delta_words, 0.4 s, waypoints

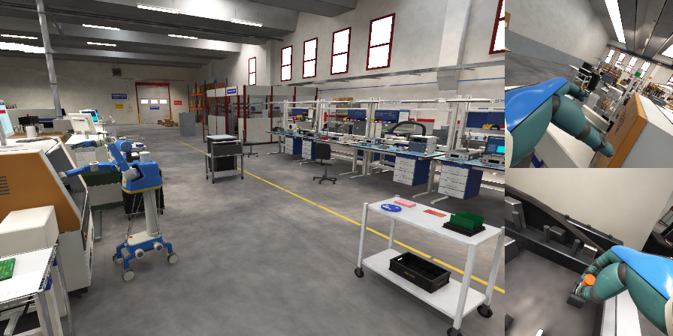R -2130 911 2767, -30 94 -16, -41 2 91, 13, tips 15 31 125, 21 57 126, 4 60 125. L -1406 329 2118, -94 35 5, 10 14 99, 96, tips 15 12 123, 21 -106 124, 4 -106 125. Base. Camera 1805, 0 23 97, 100 1 0

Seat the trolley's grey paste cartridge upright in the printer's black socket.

R down 2 tipaway 0 open 27t500489499i500516499m500514500 L left 1 tipaway 0 B500500500
